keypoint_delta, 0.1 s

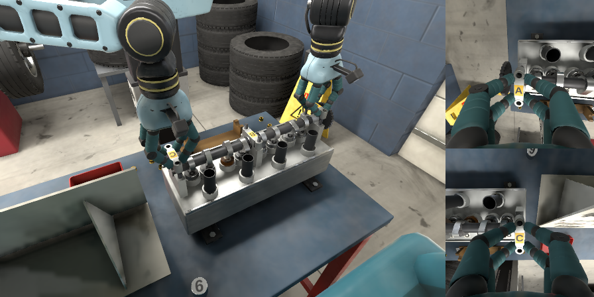R -96 316 342, 0 100 0, -88 0 -48, 9, tips 19 -12 130, 19 13 131, -19 12 131, -19 -13 130. L 225 318 514, 12 99 6, -87 14 -47, 9, tips 19 12 130, 19 -13 130, -19 -14 130, -19 12 131. Base. Camera 509, 0 66 75, 100 0 0

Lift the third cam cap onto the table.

R500486500493499496508499504t500522488i500465477m500465476r500534478 L501485501506500502491503494t500480490i500532481m500531482r500469481 B500500500
